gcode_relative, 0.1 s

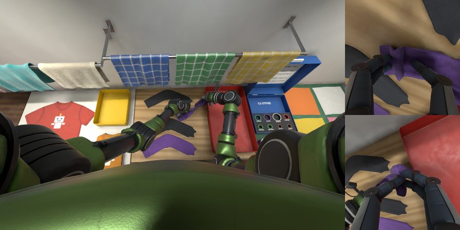R 518 -238 192, 37 0 -93, -24 -97 -10, 0, tips 0 -5 141, 12 7 143, -12 7 144. L 481 -79 18, -1 3 -100, 41 -91 -3, 41, tips 0 29 145, 12 -29 146, -12 -30 146. Base. Head 0 69. Camera 88 -1 1015, 36 0 -93, 0 -100 0

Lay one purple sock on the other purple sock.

T1 G91 G1 X0.0 Y0.0 Z0.0 A0.0 B0.0 C0.0 S0.2
T2 G91 G1 X0.2 Y-0.2 Z1.0 A0.0 B0.0 C0.0 S12.5
T2 M100 (thumb) 0.0 -4.6 -2.1
T2 M100 (index) 0.0 3.5 -1.5
T2 M100 (middle) 0.0 3.1 -1.1
